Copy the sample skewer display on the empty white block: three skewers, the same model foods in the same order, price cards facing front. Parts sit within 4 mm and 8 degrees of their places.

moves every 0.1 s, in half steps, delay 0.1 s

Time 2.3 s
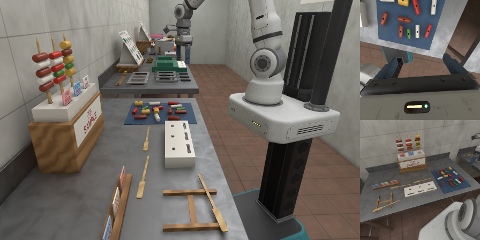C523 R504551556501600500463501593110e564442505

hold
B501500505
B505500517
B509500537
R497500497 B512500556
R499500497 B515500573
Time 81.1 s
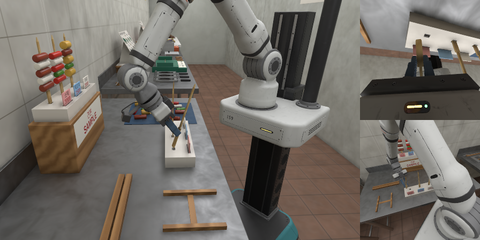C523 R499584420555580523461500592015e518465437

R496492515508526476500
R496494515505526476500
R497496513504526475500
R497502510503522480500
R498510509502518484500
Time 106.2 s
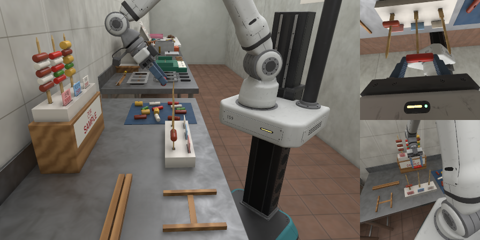C523 R489549449564577504494500600061e526452463

hold
R500500500
hold
R510500500
R519500502
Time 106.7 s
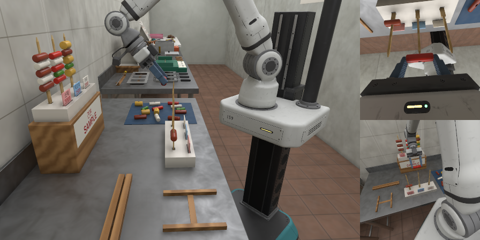C523 R489549448564577503495500600061e526452463

R530500500
R533502500
R527506501501500498500
R517510501
R507516500
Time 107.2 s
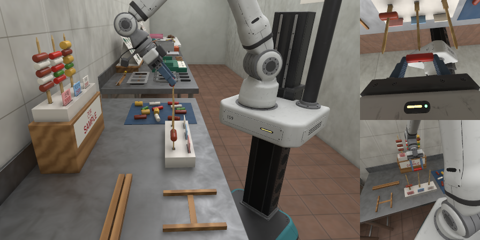C523 R496550448565576504495500600061e531449463

R500520500
R500530500
R500544500
R500558500
R500568500
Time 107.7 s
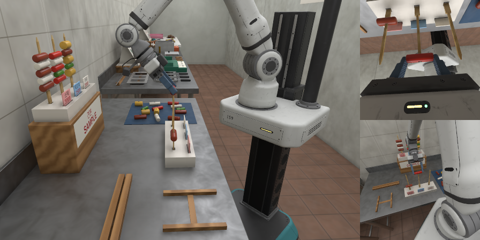C523 R497559448565576504495500600061e527451462

R499574502
R499576502
R500576500
R500574500
R500566500
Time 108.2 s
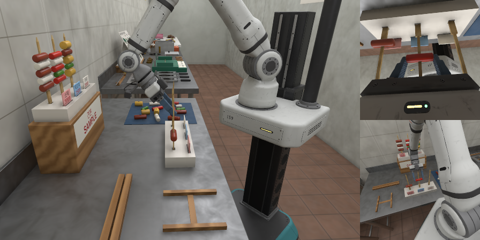C523 R497579448565576504495500600061e516460459

R500552500
R500534500
R500518500
hold
hold
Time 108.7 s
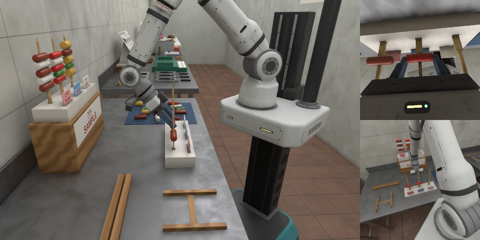C523 R497589448565576504494500600061e508467458

R502500501
hold
hold
hold
R500500500500500500515
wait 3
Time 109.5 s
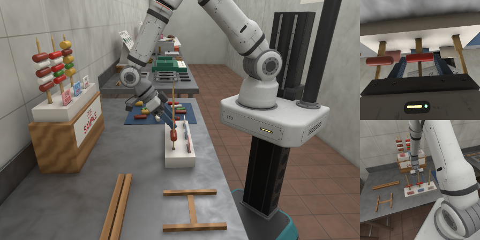C523 R497590449565576504495500600072e508467458

hold
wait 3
R493492500
R482486501
R466478504500498500500
R456472512500494500500
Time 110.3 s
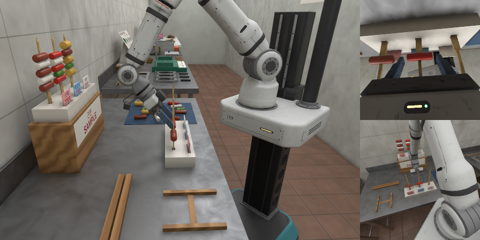C523 R494588449565576504494500600076e508466458

R451472528500488500500
R449480547500480500497
R449490569500472500500
R453498585500466500500
R455502592502464501497
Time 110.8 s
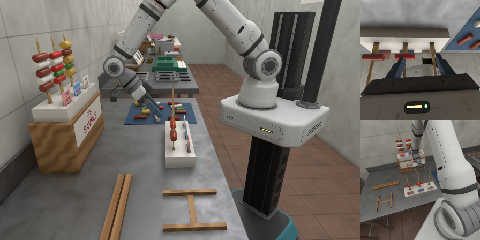C523 R480582461563576514477501597073e506468462

R454504593502464501496
R454504593502462501500
R454502593502462501500
R454502593502462501500
R454504593502462501497
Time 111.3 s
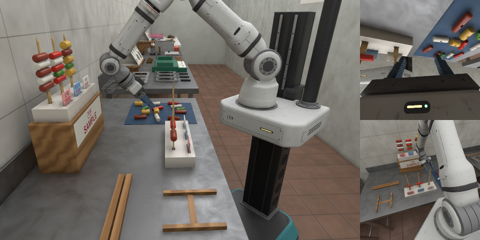C523 R468583486554577534446500584069e502472469

R455506592500462500500
R459508592500462500500
R464512593502462501500
R469516592502462501496
R475518592502462501500
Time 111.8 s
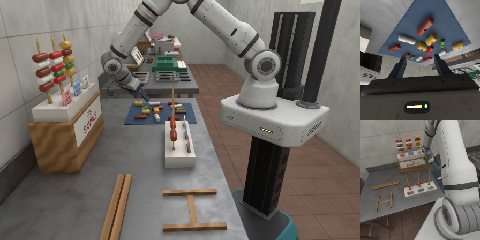C523 R457586511540577551421501561062e500474477

R477520593500462503500
R475520592500462503500
R476520590500462500496
R476520590500462500500
R476520590502462501500
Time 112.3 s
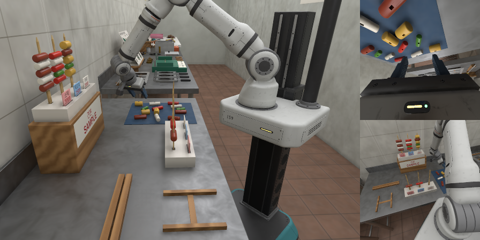C523 R451591535521577561405501531058e500476487

R477522586502464501500
R478526579499466502500
R483528562499472502500
R487528543502480501497
R493526522502490501497
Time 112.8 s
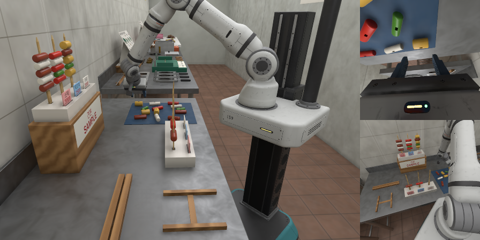C523 R445597556502577564400500503058e500479499

R496520509
R499510502500498500500
hold
R500500500
hold
hold
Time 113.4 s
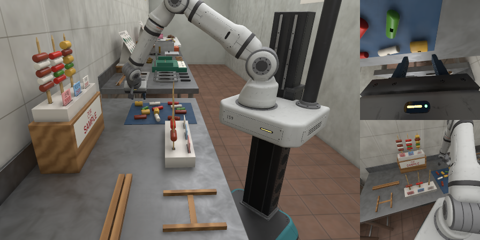C523 R444601558500577564400500499055e499482501

hold
R500504500
R500510500
R500518500
R500526500499500502500
R502530501
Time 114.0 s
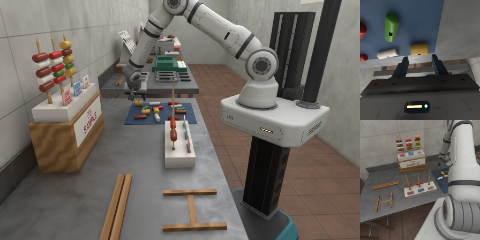C523 R444604558500577564400500499055e498484502

R502528501
R500520500
R501512498
R501506498
R500502500
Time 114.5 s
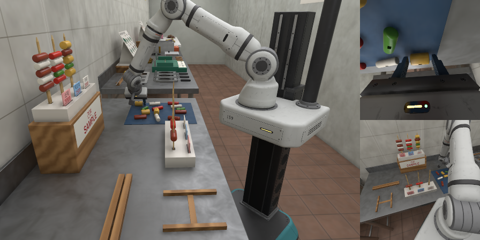C523 R445610558499577564400499500055e496488503

hold
hold
R500500500500500500481
hold
hold
hold
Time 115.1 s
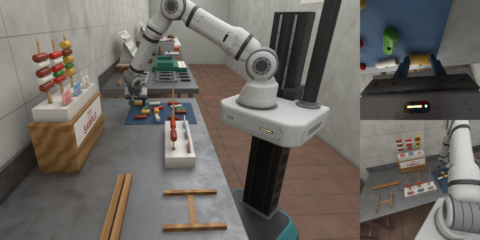C523 R445610558499577564400500499049e495488503

hold
hold
R500498500500500500492
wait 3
R500490500
R501478498
R505462494500504500500
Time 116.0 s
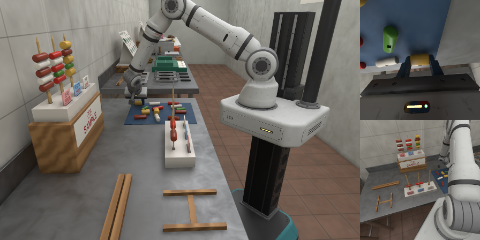C523 R444608558499577564400499499041e496487503

R509450484500510500500
R517444468500518500500
R525444454500524500500
R532450442498530499500
R538456434498536499500
